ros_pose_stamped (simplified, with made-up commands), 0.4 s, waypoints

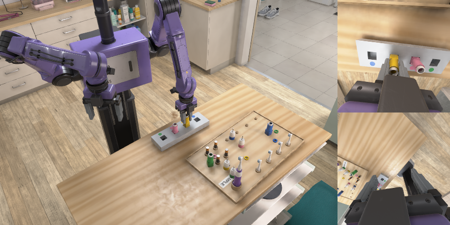R 475 -159 366, 0 0 -100, -57 -82 0, 94. L 356 233 76, 0 0 -100, 7 -100 0, 25. Base. Camera 1244 -270 1004, -69 32 -65, 46 89 -5
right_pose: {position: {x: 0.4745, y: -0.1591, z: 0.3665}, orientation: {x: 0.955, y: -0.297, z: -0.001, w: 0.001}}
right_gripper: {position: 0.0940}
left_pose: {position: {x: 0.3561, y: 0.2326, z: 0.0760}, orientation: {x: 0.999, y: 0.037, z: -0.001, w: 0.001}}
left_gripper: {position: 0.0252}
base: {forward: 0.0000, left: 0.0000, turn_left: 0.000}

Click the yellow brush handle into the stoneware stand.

right_pose: {position: {x: 0.4750, y: -0.1588, z: 0.3663}, orientation: {x: 0.955, y: -0.297, z: -0.001, w: 0.001}}
left_pose: {position: {x: 0.3562, y: 0.2327, z: 0.0539}, orientation: {x: 0.999, y: 0.037, z: 0.000, w: 0.001}}
left_gripper: {position: 0.0152}
